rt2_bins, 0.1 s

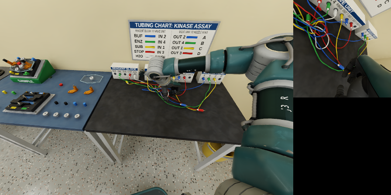R 485 -241 109, -34 -9 -93, 59 -80 -14, 10, tips 18 29 106, 18 64 108, 7 43 74, -10 40 66, -22 39 60. Base. Head -14 46. Camera 126 -22 536, 67 -17 -72, -24 -97 0

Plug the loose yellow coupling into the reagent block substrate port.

0 128 128 128 128 128 128 229 128 128 128 128 128 128 128 128 128 128 128 128 128 128 128 128 128 128 128 128
